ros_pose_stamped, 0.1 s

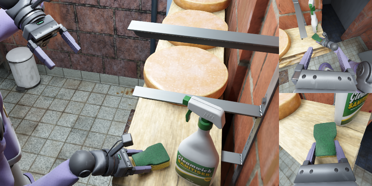R 356 -300 1282, 89 -16 -43, -17 -99 1, 47. L 241 -140 1586, 30 -76 -57, -93 -37 0, 68. Camera 103 -690 1961, 39 63 -67, 85 -53 0
right_pose: {position: {x: 0.3556, y: -0.3002, z: 1.2820}, orientation: {x: 0.844, y: -0.068, z: 0.530, w: 0.050}}
right_gripper: {position: 0.0467}
left_pose: {position: {x: 0.2411, y: -0.1404, z: 1.5856}, orientation: {x: 0.734, y: -0.498, z: 0.382, w: 0.260}}
left_gripper: {position: 0.0676}

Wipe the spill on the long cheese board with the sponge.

right_pose: {position: {x: 0.3442, y: -0.2949, z: 1.2811}, orientation: {x: 0.845, y: -0.066, z: 0.528, w: 0.045}}
right_gripper: {position: 0.0447}
left_pose: {position: {x: 0.2413, y: -0.1372, z: 1.5859}, orientation: {x: 0.733, y: -0.498, z: 0.382, w: 0.260}}
